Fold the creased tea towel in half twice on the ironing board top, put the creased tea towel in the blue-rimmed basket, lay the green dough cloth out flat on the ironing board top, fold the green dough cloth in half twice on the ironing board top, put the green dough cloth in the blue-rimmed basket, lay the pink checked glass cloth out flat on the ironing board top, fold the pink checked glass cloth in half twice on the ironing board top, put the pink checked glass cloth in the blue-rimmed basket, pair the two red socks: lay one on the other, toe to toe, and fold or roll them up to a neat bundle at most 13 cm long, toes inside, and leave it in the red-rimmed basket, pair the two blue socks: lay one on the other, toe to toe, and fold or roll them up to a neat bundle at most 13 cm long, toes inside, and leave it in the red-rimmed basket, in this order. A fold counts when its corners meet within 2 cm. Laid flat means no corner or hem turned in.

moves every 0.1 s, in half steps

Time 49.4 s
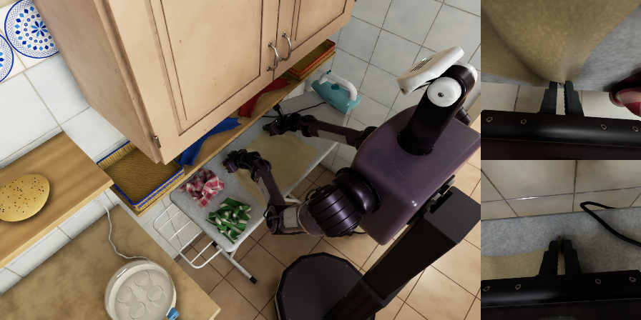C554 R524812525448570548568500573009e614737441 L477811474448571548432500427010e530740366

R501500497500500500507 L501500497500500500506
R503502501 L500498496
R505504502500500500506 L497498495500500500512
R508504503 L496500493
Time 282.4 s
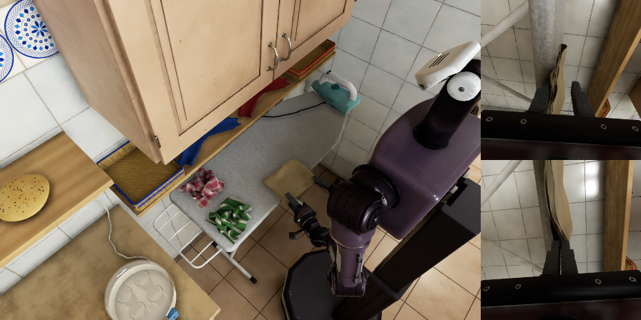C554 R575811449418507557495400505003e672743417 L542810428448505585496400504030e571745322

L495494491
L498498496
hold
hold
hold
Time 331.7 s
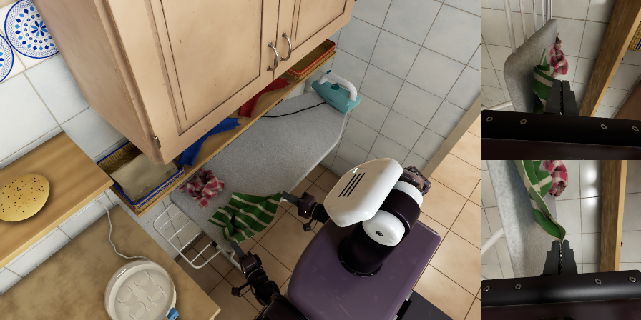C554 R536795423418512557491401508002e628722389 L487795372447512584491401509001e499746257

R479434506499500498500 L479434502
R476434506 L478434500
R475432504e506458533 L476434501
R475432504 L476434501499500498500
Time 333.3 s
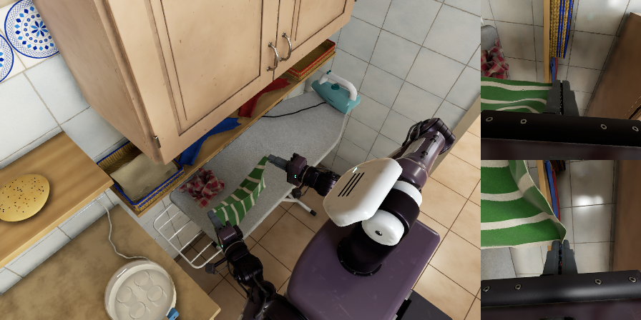C554 R520735425418509556493400506002e635687406 L471735372447509584493400507001e477737246

R495458494 L495460496503500501500
R498478496501500502500 L496478497
hold
hold
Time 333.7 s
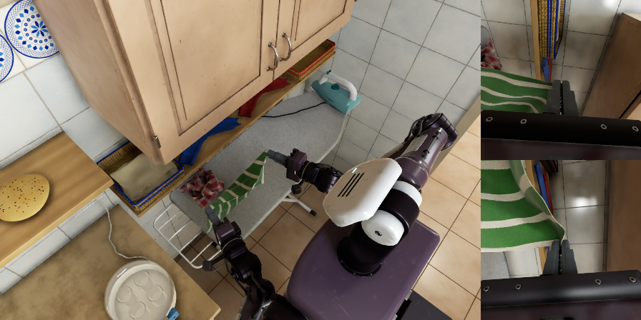C554 R519730425418508556494400506002e635684407 L470730372447508584493400506001e477736246

R500498496
hold
hold
R500498496 L502500495
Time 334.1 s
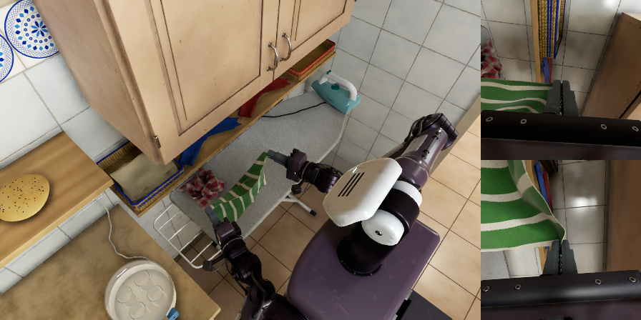C554 R519730425418508556494400506002e635684407 L470730372447508584493400506001e477736246

R500498496
hold
R500498496
hold
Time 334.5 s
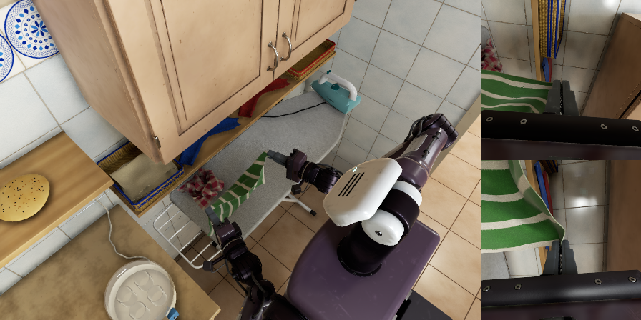C554 R519730425418508556494400506002e635684407 L471730372447508584493400506001e477736246

hold
hold
hold
hold
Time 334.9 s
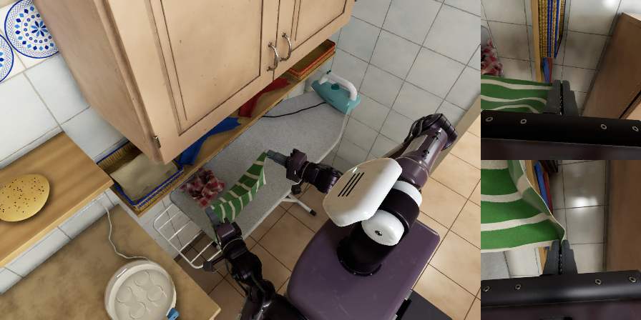C554 R519730425418508556494400506002e635684407 L471730372447508584493400506001e477736246

hold
hold
hold
hold
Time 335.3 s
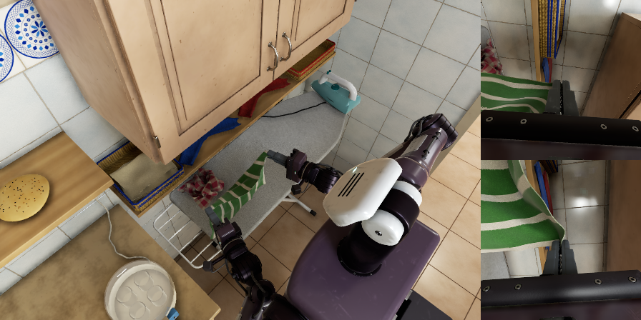C554 R519730425418508556494400506002e635684407 L471730372447508584493400506001e477736246

hold
hold
hold
hold
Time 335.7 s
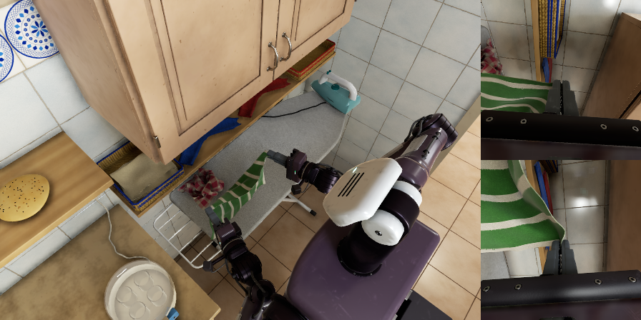C554 R519730425418508556494400506002e635684407 L471730372447508584493400506001e477736246

hold
hold
hold
hold
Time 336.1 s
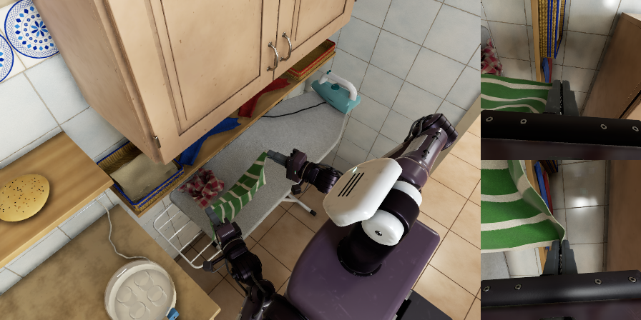C554 R519730425418508556494400506002e635684407 L471730372447508584493400506001e477736246

hold
hold
hold
hold
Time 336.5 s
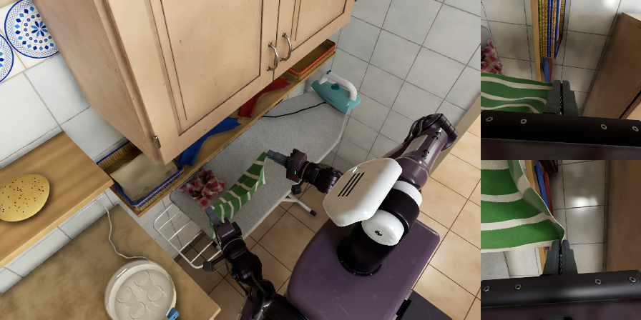C554 R519730425418508556494400506002e635684407 L471730372447508584493400506001e477736246

hold
hold
hold
hold
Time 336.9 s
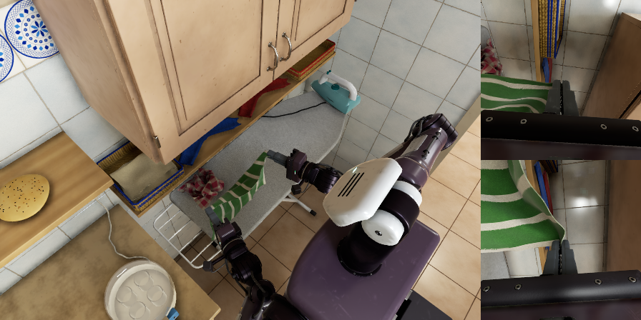C554 R519730425418508556494400506002e635684407 L471730372447508584493400506001e477736246

B500498500
B500492500
B501484500
B501476500
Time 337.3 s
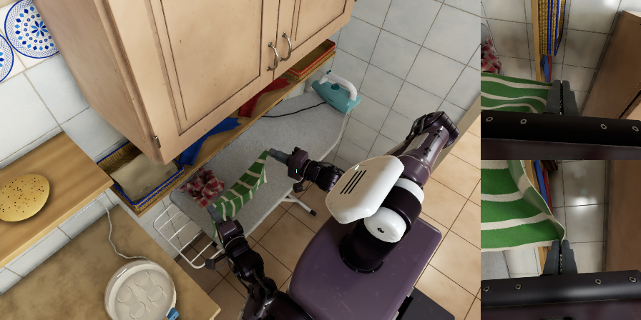C554 R521729427418508557493400505002e637684410 L473730374447508584493400505001e479736249

L507498505 B501468501
B501461501
B502455500
B502450500
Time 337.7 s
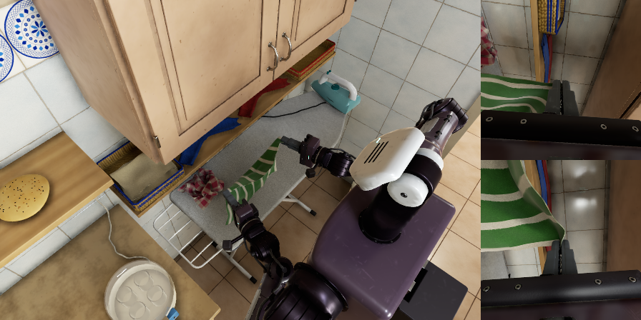C554 R534730442418508556494400505002e648684423 L485730389447508584493400505001e490736262

B502447501
B502446501
B502444501
B502445501
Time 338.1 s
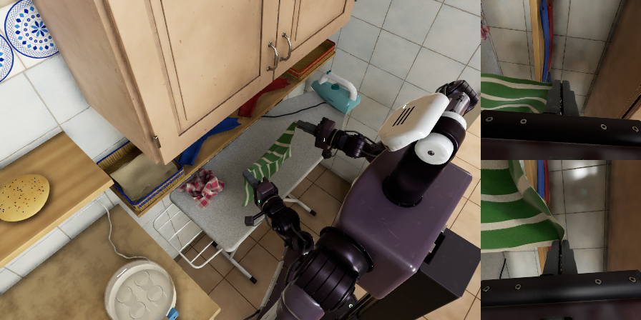C554 R549730461418508556494400506002e663684441 L501730408446508584493400505001e506736280

B502446501
B502449501
B502454501
B502460500
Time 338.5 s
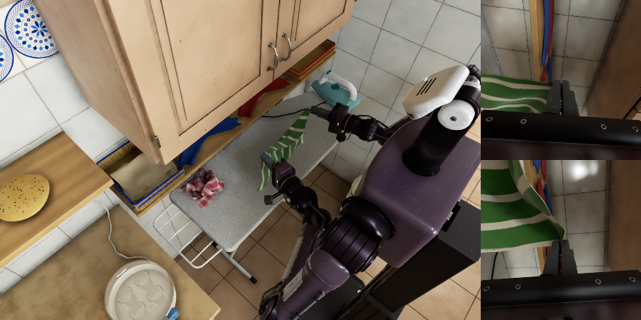C554 R564730478417508556494400506002e678684459 L516730425446508584494400506001e521736297

L496498493500500500500 B501466500
B501473501
B501482501
R499498494 L499500494 B500490500
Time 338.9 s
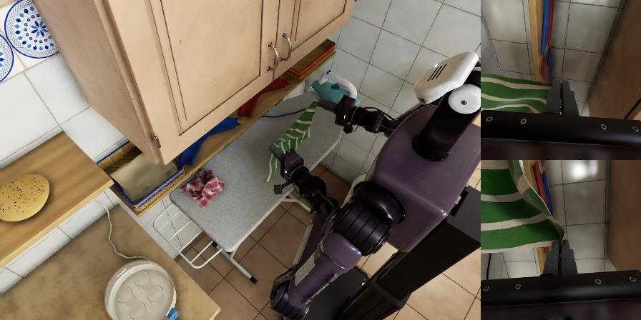C554 R570730486417508556494400506002e685685469 L522730433446508584494400506001e528736306

hold
hold
hold
hold
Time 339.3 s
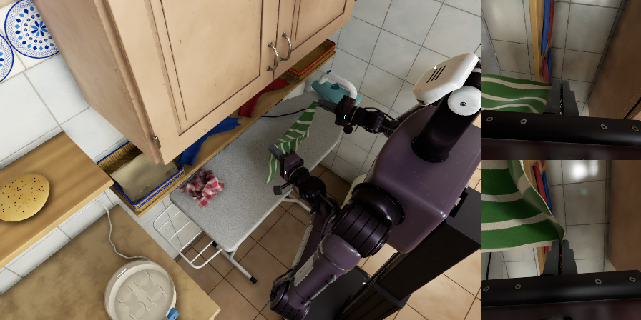C554 R570730485417508556494400505002e686685469 L522730432446508584493400506001e529736307

hold
hold
hold
hold
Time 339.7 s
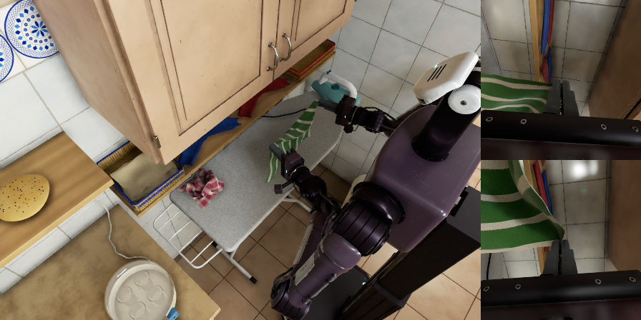C554 R570730486417508556494400506002e686684469 L522730433446508584494400506001e529737307

hold
hold
hold
hold
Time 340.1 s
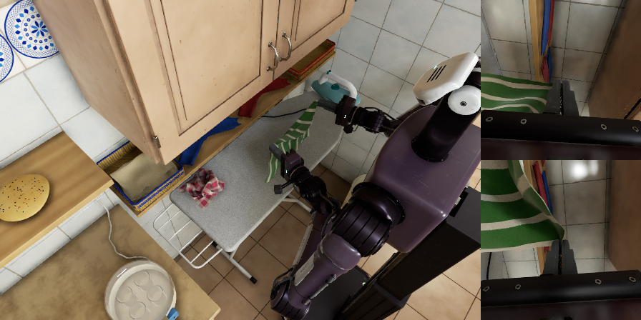C554 R570730486417508556494400506002e686684469 L522730433446508584493400506001e529736307

R506500490 L504500491
R512502483 L507502483
R515504477501502502500 L511504477501500502500
R518506473 L513506473
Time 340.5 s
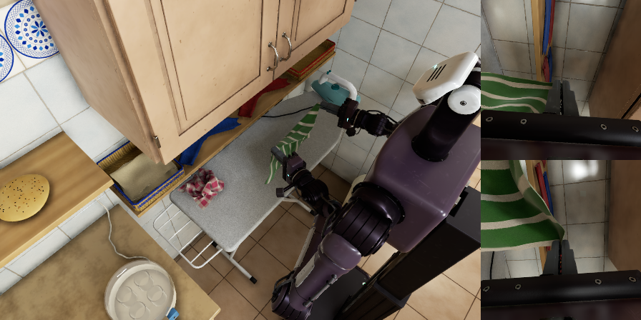C554 R573731482418508556494400506002e686685469 L524731429446508584494400506001e530736305

R521510471504502503500 L516510469503498501500
R525512469504502503500 L519512468504498503500
R527516466 L520514465
R527518464501502502500 L522516464502500504500
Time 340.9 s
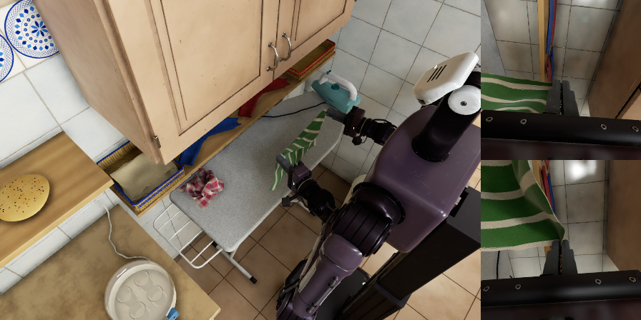C554 R579734476418506557496400504002e687689467 L528734422445506584496400504001e532735300

R527520461502504504500 L523520461
R529522460 L525524460501498502500
R527526461503502501500 L525526460
R527530464 L525530465503498501500
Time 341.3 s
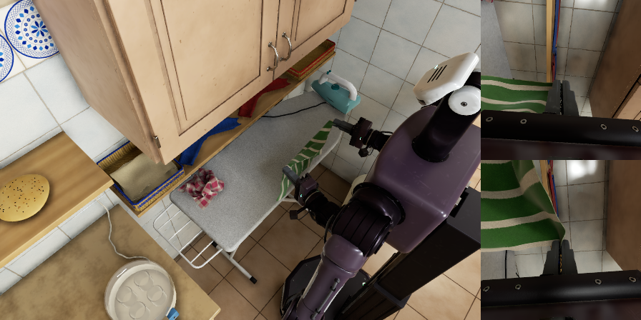C554 R585740468419504559497400503002e688696463 L534740414445504583497400503001e535733294

R522532469501502502500e511530474 L519532470
R515534477e513530469 L515534477
R512542485e512526471 L510542484498498501500
R510548488498500496500e511524472 L506550490497498499500
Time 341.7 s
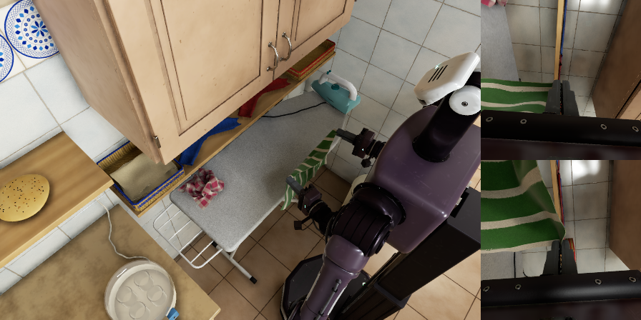C554 R588749463420504560497400503002e691702457 L537749410443504582497400503001e538733291

R506552490e513524469 L506554495498500496500
R505554493496500497500e513524464 L506554495498500496500
R506550495495500496500e508520471 L504550494496500497500
R504544495495500496500e501516484 L502544495495500496500
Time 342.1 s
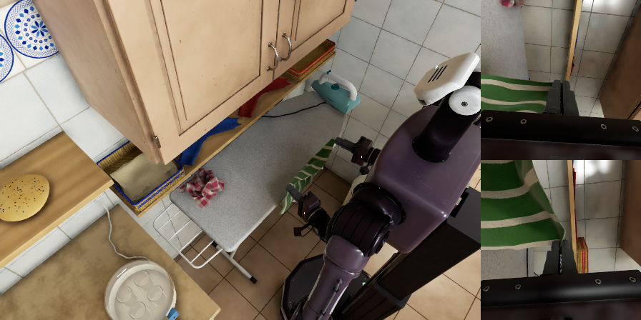C554 R589761463420508559494400506002e693708450 L538761409444507582495400505001e540734292

R495534503494500492500 L495534503494500492500
R485526510490500489500 L486528512490500489500
R476522519489500488500 L473524523487500488500
R471520526489500488500 L467518528489500488500e477502516
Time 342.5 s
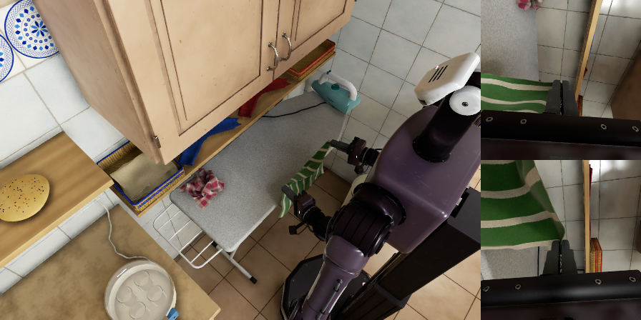C554 R585767466421518559487402513002e692709451 L533767413444518581487402512001e539735294

R480510517 L478510518494500492500
R495502503
hold
hold
